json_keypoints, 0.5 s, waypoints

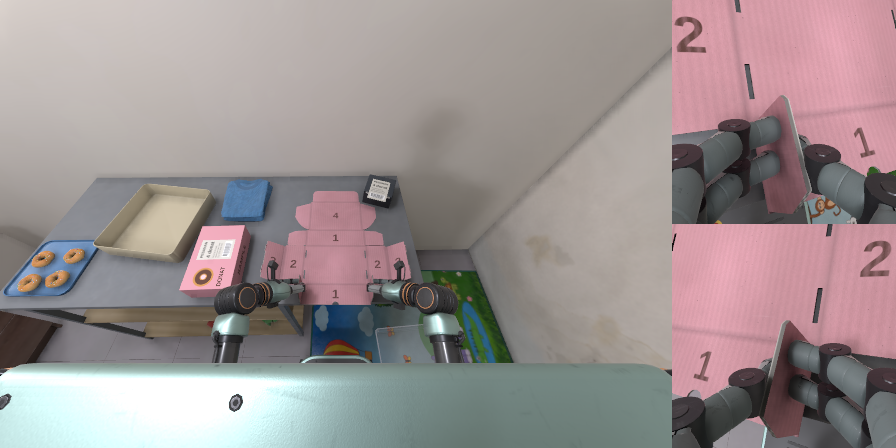R 372 -111 63, 43 46 -78, 21 -89 -40, 0, tips 0 -7 144, 12 10 146, -12 9 146. L 372 127 63, 43 -46 -78, -22 -89 40, 0, tips 0 8 144, 12 -9 146, -12 -9 146. Base. Head 0 55. Camera 119 13 761, 58 -1 -82, 0 -100 1
{"right": {"points": [321.0, -165.8, 157.1, 370.1, -102.0, 67.5, 374.4, -119.8, 59.4], "thumb": [0.0, -6.9, 144.4], "index": [11.5, 9.6, 146.1], "middle": [-11.5, 8.9, 145.9]}, "left": {"points": [320.4, 181.6, 155.9, 370.1, 117.9, 66.7, 374.4, 135.7, 58.6], "thumb": [0.0, 7.6, 144.3], "index": [11.5, -9.1, 146.4], "middle": [-11.5, -8.8, 145.8]}, "base": [0.0, 0.0, 0.000], "head": [0.000, 0.958]}

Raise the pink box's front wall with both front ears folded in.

{"right": {"points": [355.0, -165.3, 166.9, 383.2, -99.9, 69.7, 385.9, -117.6, 60.7], "thumb": [0.0, 20.9, 126.5], "index": [11.5, -14.2, 133.2], "middle": [-11.5, -13.5, 133.4]}, "left": {"points": [354.4, 181.8, 165.2, 382.6, 116.6, 68.0, 385.4, 134.2, 59.0], "thumb": [0.0, -20.7, 125.5], "index": [11.5, 16.9, 132.7], "middle": [-11.5, 13.1, 133.7]}, "base": [0.0, -0.1, 0.000]}
